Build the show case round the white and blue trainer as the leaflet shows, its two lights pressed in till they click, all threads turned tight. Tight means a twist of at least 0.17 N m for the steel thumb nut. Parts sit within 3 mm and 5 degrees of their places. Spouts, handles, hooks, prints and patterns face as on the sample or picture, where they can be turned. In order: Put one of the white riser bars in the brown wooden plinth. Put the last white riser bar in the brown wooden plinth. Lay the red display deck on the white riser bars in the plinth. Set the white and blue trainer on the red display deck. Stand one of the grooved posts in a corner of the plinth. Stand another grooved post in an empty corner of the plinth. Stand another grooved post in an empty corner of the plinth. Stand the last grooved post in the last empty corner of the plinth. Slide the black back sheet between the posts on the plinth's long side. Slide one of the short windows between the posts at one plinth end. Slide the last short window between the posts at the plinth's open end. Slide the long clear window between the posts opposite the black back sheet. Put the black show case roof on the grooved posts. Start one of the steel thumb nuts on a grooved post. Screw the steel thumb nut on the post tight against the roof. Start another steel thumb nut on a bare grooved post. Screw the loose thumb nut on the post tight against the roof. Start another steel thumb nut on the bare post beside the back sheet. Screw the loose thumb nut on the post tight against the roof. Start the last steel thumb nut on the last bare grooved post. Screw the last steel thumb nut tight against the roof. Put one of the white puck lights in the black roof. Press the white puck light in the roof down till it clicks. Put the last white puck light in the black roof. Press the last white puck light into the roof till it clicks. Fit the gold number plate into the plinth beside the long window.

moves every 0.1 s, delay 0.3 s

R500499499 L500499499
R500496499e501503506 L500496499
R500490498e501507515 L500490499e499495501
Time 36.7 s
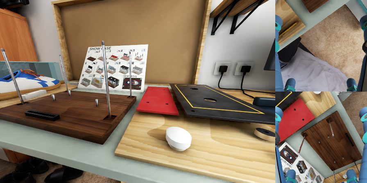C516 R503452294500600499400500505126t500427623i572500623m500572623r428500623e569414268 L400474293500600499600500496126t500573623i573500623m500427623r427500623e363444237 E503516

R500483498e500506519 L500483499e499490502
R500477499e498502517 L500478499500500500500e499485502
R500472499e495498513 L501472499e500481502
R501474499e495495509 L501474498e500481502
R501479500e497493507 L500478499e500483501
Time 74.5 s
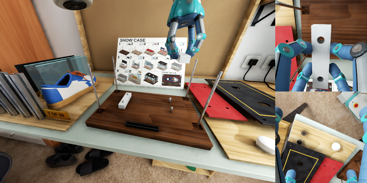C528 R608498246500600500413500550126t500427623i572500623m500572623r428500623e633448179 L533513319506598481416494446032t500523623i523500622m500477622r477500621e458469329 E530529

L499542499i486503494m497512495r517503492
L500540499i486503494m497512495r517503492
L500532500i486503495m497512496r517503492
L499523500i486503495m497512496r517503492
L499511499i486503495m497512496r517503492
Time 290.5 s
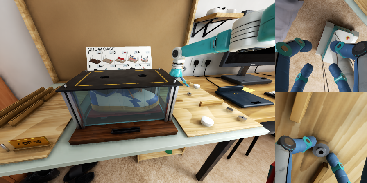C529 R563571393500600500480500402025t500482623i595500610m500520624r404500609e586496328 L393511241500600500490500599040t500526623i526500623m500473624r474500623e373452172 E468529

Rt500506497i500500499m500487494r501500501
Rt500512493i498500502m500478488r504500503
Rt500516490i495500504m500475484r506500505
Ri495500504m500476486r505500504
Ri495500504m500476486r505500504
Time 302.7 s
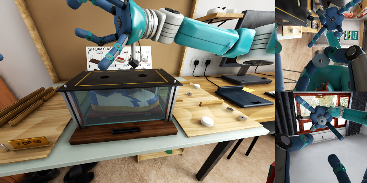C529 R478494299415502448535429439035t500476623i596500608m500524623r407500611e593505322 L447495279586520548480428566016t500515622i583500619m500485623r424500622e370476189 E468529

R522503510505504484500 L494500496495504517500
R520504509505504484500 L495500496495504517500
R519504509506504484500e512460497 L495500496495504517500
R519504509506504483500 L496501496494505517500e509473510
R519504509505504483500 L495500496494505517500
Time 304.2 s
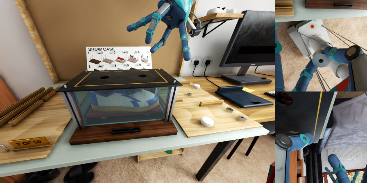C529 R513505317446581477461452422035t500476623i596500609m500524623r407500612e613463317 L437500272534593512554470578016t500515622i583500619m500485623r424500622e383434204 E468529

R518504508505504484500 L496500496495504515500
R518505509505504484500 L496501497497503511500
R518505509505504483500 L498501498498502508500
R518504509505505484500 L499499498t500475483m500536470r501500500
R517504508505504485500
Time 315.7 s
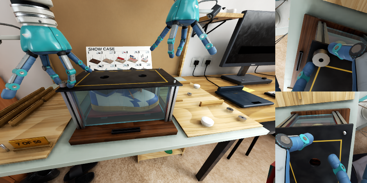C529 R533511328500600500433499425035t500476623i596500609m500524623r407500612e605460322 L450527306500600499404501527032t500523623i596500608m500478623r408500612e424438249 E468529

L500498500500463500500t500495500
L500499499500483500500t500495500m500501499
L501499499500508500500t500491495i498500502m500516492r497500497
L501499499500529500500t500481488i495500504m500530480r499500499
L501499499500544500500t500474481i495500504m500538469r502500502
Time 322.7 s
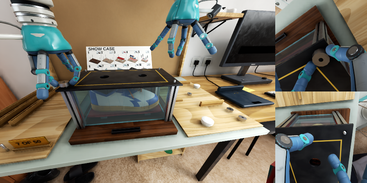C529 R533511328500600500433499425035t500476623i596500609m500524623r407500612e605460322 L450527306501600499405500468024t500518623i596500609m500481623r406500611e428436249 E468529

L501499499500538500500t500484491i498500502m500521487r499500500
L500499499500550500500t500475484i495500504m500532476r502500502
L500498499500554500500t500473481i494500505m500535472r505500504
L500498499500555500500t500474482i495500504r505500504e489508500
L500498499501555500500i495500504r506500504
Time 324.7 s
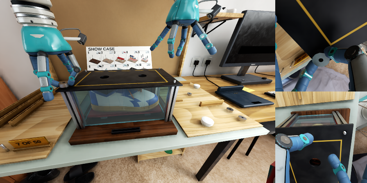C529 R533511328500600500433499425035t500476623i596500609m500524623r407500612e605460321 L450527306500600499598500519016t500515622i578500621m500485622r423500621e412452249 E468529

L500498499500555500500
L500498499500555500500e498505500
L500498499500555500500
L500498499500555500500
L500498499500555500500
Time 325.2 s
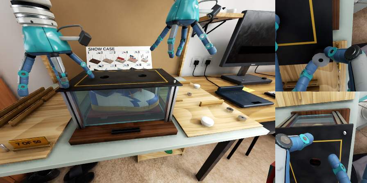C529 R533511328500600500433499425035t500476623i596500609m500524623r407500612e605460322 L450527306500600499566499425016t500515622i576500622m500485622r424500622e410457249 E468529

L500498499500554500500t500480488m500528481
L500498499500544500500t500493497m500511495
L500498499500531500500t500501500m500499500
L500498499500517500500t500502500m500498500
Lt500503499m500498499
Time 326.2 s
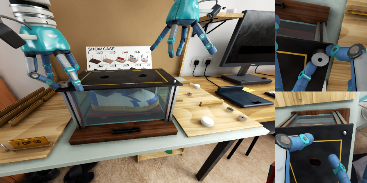C529 R533511328500600500433499425035t500476623i596500609m500524623r407500612e605460322 L450527306500600499451499413025t500519622i576500622m500480622r425500622e408462249 E468529

Lt500502501i511500493m500498500r486500491
Li511500492r489500493
Li508500493m500499500r492500494
Lt500501500i509500493r494500495
hold
L500499500500496500500
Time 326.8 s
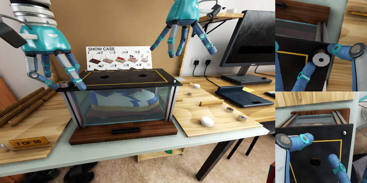C529 R533511328500600500433499425035t500476623i596500609m500524623r407500612e605460322 L450527306500600499451499413030t500522623i588500615m500478623r411500614e408461249 E468529

L500500500500488500500r498500498e502497501
L501501499500481500500r497500497
L501500499500476500500
L500499499500467500500
L500498499500456500500
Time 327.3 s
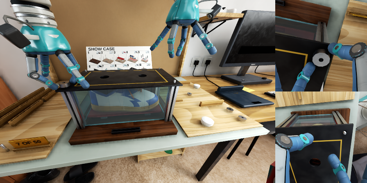C529 R533511328500600500433499425035t500476623i596500609m500524623r407500612e605460322 L450527306500600499459499409031t500523623i595500610m500478623r406500611e409461249 E468529

L500498499500448500500
L500499499500446500500
L500499500500446501500e504491500
L501498500500445500500
L501498499500444500500
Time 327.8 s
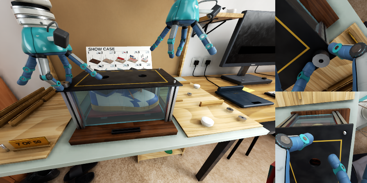C529 R533511328500600500433499425035t500476623i596500609m500524623r407500612e605460322 L451528306501600499529499404031t500523623i595500610m500478623r406500611e409459249 E468529

L500499499500445500500
L500499499500446500500
L501498499500446500500e505491501
L501498499500444500500
L500499499500445500500
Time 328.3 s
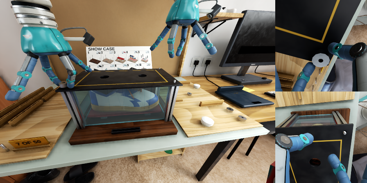C529 R533511328500600500433499425035t500476623i596500609m500524623r407500612e605460322 L450528306500600499597499477031t500523623i595500610m500478623r406500611e411455249 E468529

L500499500500445500500
L500498499500445500500e507488500
L500498499500445501500
L501498499500444501500
L501499500500445500500
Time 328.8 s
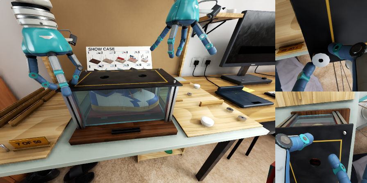C529 R533511328500600500433499425035t500476623i596500609m500524623r407500612e605460322 L451528306501600499569500572031t500523623i595500610m500478623r406500611e413451249 E468529

L500499500500446500500
L500499499500445500500
L501498499501445500500
L501498499500445500500
L500498499500445500500e514487500
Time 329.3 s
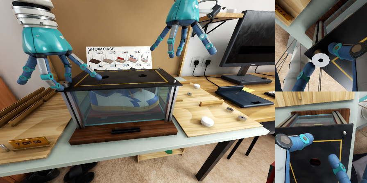C529 R533511328500600500433499425035t500476623i596500609m500524623r407500612e605460322 L451528306500600499482501598031t500523623i595500610m500478623r406500611e417445249 E468529

L500499500500446500500t500496500i501500499m500504500r498500498
L501498499500446500500
L500498499500451500500t500496500m500504500
L500499499500462500500t500496500m500504500
Lt500496500m500504500
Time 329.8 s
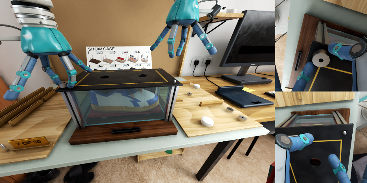C529 R533511328500600500433499425035t500476623i596500609m500524623r407500612e605460322 L450528306500600499403501524030t500522623i595500610m500478623r406500611e424439249 E468529

L501498500500506500500t500496500m500505500
L501499499500527500500t500499499m500501499
L501499499500543500500t500489494i500500499m500516491r499500499
L500499499500551500500t500478486i498500502m500529480r501500501
L500499500500552500500t500473481i495500504m500535471r504500503
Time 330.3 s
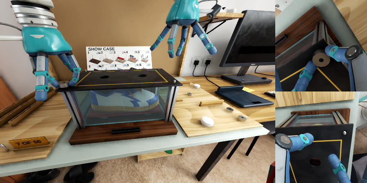C529 R533511328500600500433499425035t500476623i596500609m500524623r407500612e605460322 L450528306500600499403500476021t500517624i595500610m500483624r407500611e427436249 E468529

L501498500500552500500i495500504r505500504
L501498499500552500500i495500504r505500504
L501498499501552500500t500475483i496500503m500534473r505500503
L501498499500552500500i497500502r503500502
L501497499500553500500i498500502r502500502
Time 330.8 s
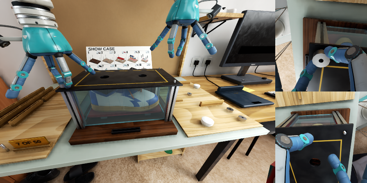C529 R533511328500600500433499425035t500476623i596500609m500524623r407500612e605460322 L450528306500600499421501562017t500515622i590500614m500485622r410500614e421442249 E468529

L501498499500552500500r504500502
L501498499500552500500r502500501
L501497499500552500500e496506500
L501498499500552500500
L501498499500553500500
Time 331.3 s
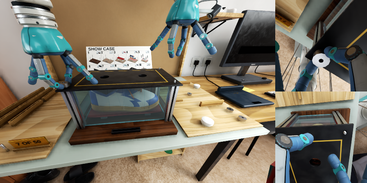C529 R533511328500600500433499425035t500476623i596500609m500524623r407500612e605460321 L450528306500600499509501600017t500515622i585500617m500485622r416500618e415448249 E468529

L501498499500552500500
L501498499500553500500
L501498499500553499500
L501497499500553499500
L501498499500552500500
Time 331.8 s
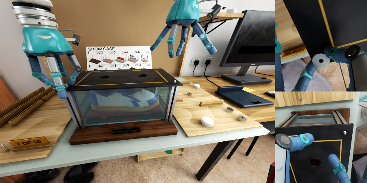C529 R533511328500600500433499425035t500476623i596500609m500524623r407500612e605460321 L450528306500600499588501547017t500515622i583500619m500485622r420500621e413452249 E468529

L501498499501553500500e498504500
L501497499500553500500
L501497499500552500500
L501498499500547500500
L501498499500537500500
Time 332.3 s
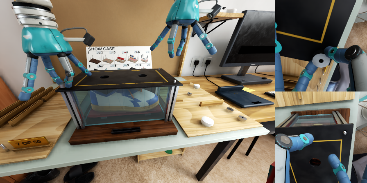C529 R533511328500600500433499425035t500476623i596500609m500524623r407500612e605460321 L450528306500600499587499451017t500515622i583500619m500485622r420500621e410456249 E468529

L501498499500523500500
L501498499500511500500
hold
Li501500499m500535472r495500497
hold
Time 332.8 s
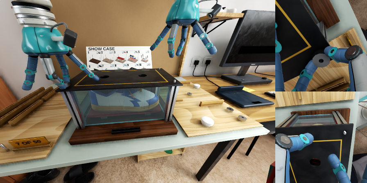C529 R533511328500600500433499425035t500476623i596500609m500524623r407500612e605460322 L451528306500600499532499405018t500515622i583500619m500484622r420500621e410459249 E468529

L497498498500505500500
L497498498500516501500
L497498498500529501500
L496498498500542501500
L495498499500544501500
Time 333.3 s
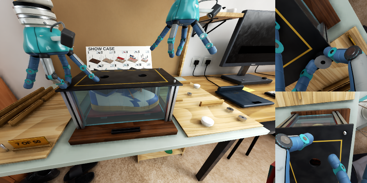C529 R533511328500600500433499425035t500476623i596500609m500524623r407500612e605460321 L451528306501600499525499403016t500514622i581500620m500485622r417500619e409459249 E468529

L492498500500536501500
L490497501500522501500m500529475
L489497503500509501500
Lt500487491m500522481
L490496503
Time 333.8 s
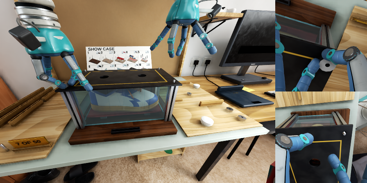C529 R533511328499600500433499425035t500476623i596500609m500524623r407500612e605460322 L453528305501600499459500409006t500510620i580500620m500491620r416500618e409462249 E468529

Lt500486490
Lt500484488m500524479
Lt500487490i502500499m500521482r498500499
L490497504501498502500t500499498i509500494m500506495r494500495
Lt500514504i514500490m500487504r490500492
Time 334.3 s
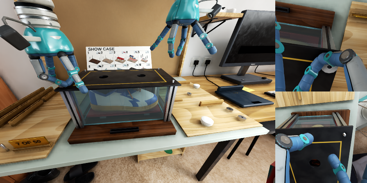C529 R533511328499600500433499425035t500476623i596500609m500524623r407500612e605460322 L453528305502600498450499413000t500503618i580500620m500498617r416500618e409462249 E468529

L490497503501497501500t500519505i510500492m500479506
L491498503t500519505m500477506r492500494
Lt500513502i505500495m500480504
Lt500503500i505500496m500491501
Lt500499500m500499500
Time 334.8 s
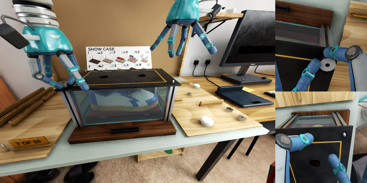C529 R533511328500600500433499425035t500476623i596500609m500524623r407500612e605460322 L451527305501600499452500412018t500518622i591500613m500486621r407500611e409462249 E468529

Lm500504500
hold
L501498499t500499500
L501498498
hold
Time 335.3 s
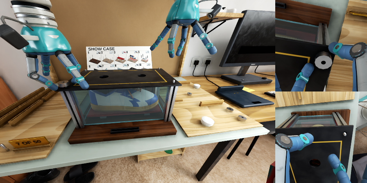C529 R533511328500600500433499425035t500476623i596500609m500524623r407500612e605460322 L450528306500600499453499412035t500523623i596500608m500475624r404500608e409462249 E468529

hold
L500499501500493500500e502495500
L500499501500484500500
L500498500500479500500
L500498500500475500500
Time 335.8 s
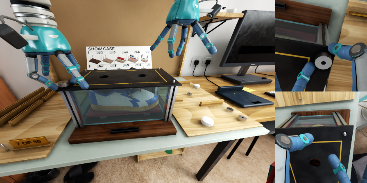C529 R533511328500600500433499425035t500476623i596500609m500524623r407500612e605460322 L451527306500600499454499411032t500523623i596500609m500477623r404500608e408462249 E468529

L500499500500466500500
L501499499500456500500
L500498499500452500500
L500498499500452501500
L500499499500452500500
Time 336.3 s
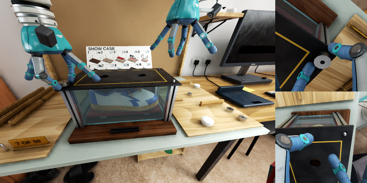C529 R533511328500600500433499425035t500476623i596500609m500524623r407500612e605460321 L450527306501600499504499400032t500523623i596500609m500477623r404500608e409459249 E468529

L501499499500451500500t500496500m500505500
L500498500500451500500t500495500m500506500
L501498500500453500500t500495500m500506500e503493500
L501499499500462500500t500495500m500501499
L501499498500474500500t500495500
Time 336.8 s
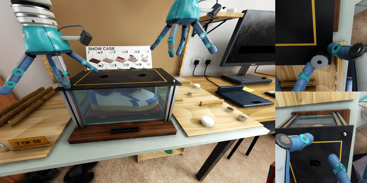C529 R533511328500600500433499425035t500476623i596500609m500524623r407500612e605460322 L450527306500600499583499444029t500521623i596500609m500478624r404500608e410457249 E468529

L501499498500496500500t500495500
L500498499500518500500t500495500
L500498499500536500500t500495500
L500498500500547500500t500494497m500511496
L500499499500552500500t500484489i497500503m500526486r503500502
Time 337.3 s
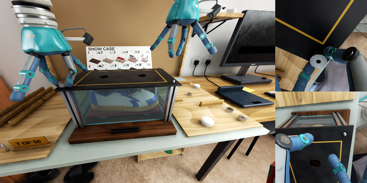C529 R533511328500600500433499425035t500476623i596500609m500524623r407500612e605460322 L450528306500600499598499481021t500513624i596500609m500478624r404500608e411455249 E468529

L499499499500550500500t500475480i495500504m500537473r505500504e498503499
L499498499501542500500i495500504m500535475r505500504
L501498500501530500500i495500504m500535474r505500504
L501498500500517500500t500475481i495500504m500537473r505500504
Li495500504m500534474r506500504
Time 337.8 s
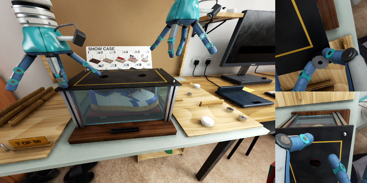C529 R533511328500600500433499425035t500476623i596500609m500524623r407500612e605460322 L450528306500600499555499417017t500511623i594500611m500481623r407500611e410458249 E468529

Li494500504m500533475r506500504
Li496500503r506500504
L497498499500501501500r506500503
L497498499500510501500i498500501r506500503
L497497499500520500500i499500500
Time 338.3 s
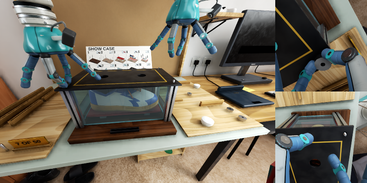C529 R533511328500600500433499425035t500476623i596500609m500524623r407500612e605460321 L451528306501600499529499404013t500510622i585500617m500483622r415500617e410459249 E468529

L496498499500533500500r505500502
L496498499500542501500i498500501m500532476
L494497500501538501500t500477482i495500502m500530478
L493496502501527501500i495500503m500527480
L492496503501514501500
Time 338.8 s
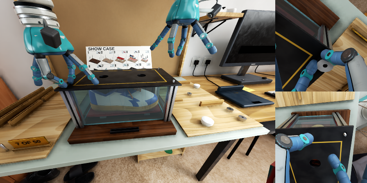C529 R533511328500600500433499425035t500476623i596500609m500524623r407500612e605460322 L452528306501600499490499401006t500508621i583500618m500488620r423500621e409460249 E468529

Lt500484488i496500502m500521482
L494496501500500501500i498500501
Lt500508506i518500487m500489506r479500487
Lt500513506i516500490m500488506r483500490
Lt500523504i513500491m500481506r487500491
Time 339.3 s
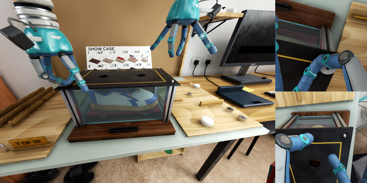C529 R533511328500600500433499425035t500476623i596500609m500524623r407500612e605460322 L452528306501600499456499410000t500501617i577500622m500496617r425500621e409462249 E468529

L496498502501498500500t500521501i507500494m500481504r493500494
L497499502t500511500m500482503r495500496
Lt500502501m500493501
Lm500501500
Lt500498500m500504499
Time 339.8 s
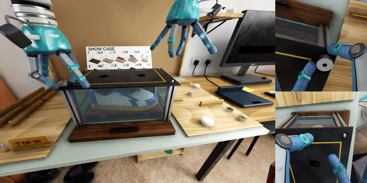C529 R533511328500600500433499425035t500476623i596500609m500524623r407500612e605460321 L450527306500600499457500410032t500523623i594500610m500478623r406500610e409461249 E468529

L500499499500498500500
L500499499500488500500m500502500
L501498499500477500500
L501498499500464500500m500501500
L501499500500453500500e503494501
